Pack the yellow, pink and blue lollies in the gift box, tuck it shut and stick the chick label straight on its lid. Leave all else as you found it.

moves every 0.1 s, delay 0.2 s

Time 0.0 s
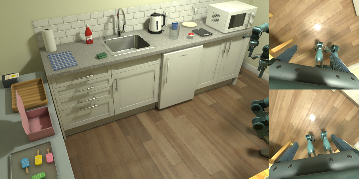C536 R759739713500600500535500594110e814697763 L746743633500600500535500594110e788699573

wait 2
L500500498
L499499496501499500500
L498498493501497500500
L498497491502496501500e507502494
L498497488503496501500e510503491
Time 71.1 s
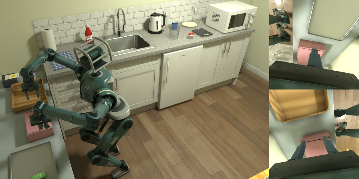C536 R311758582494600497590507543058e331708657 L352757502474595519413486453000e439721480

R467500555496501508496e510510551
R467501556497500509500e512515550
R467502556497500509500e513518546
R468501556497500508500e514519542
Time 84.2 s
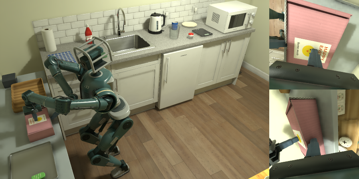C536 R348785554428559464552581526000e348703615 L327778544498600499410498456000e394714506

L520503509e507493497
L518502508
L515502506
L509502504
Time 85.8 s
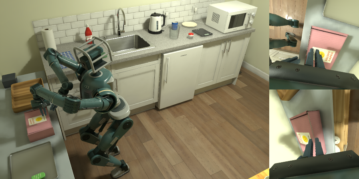C536 R347768565446580473571560536018e340697639 L347761534499600500410499456015e413706496

R472484537504500490525 L526483458500500500540e536505482
R471484538504500491500 L525484460500500500532
R471484537505500492522 L523485464499500500527
R474485534505500492500 L516490474
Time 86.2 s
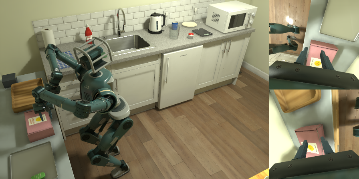C536 R335760581459589479579546539052e335702664 L359753516499600501410499456051e429708488

R477487530504500493509e503508531 L509494485
R483491522503500495500 L504497494500500499500
R490494514502501497500 L501499498
R496497506
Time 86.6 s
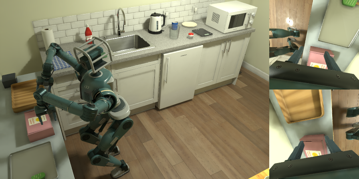C536 R326755593468593483583536542070e335706676 L364750509499600500410499456069e435710485

hold
hold
hold
hold
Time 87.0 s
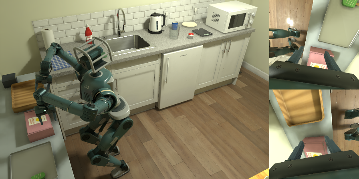C536 R324754595469594485584534542070e335706679 L364750509499600500410500456069e435710485

hold
hold
hold
hold
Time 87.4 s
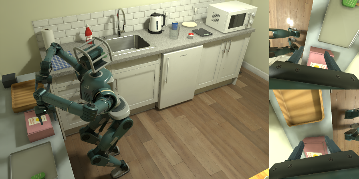C536 R324754595469594485584534542070e335706679 L364750509500600500410500456069e435710485

hold
hold
hold
hold
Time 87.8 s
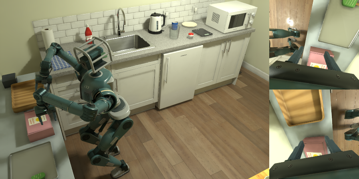C536 R324754595469594485584534542070e335706679 L364750509500600500410500456069e435710485

done
